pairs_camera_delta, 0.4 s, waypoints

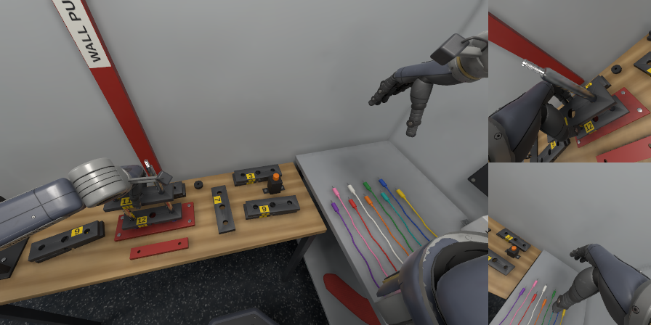R 326 -106 459, 0 67 74, -22 -72 66, 96, tips 15 -12 123, 21 106 124, 4 106 125, -13 107 122, -28 104 102. L -293 91 585, -15 68 72, 23 73 -64, 49, tips 13 -14 125, 23 -78 126, 6 -78 126, -10 -43 56, -22 -42 51. Base. Head -12 48. Camera 1416, 0 -67 -74

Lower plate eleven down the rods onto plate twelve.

R: position x=+1 y=+1 z=+0 rotation rx=+0.0 ry=+0.0 rz=+0.0 thumb thumb_x=+0 thumb_y=+0 thumb_z=+0 | L: position x=+0 y=+50 z=+54 rotation rx=+0.0 ry=-0.1 rz=+0.1 grip=-14 thumb thumb_x=+4 thumb_y=-40 thumb_z=-12 index index_x=-2 index_y=+20 index_z=-4 middle middle_x=-1 middle_y=+20 middle_z=-6 ring ring_x=+0 ring_y=+0 ring_z=+0 little little_x=+0 little_y=+0 little_z=+0 | base forward=+0 left=+0 turn_left=+0.0
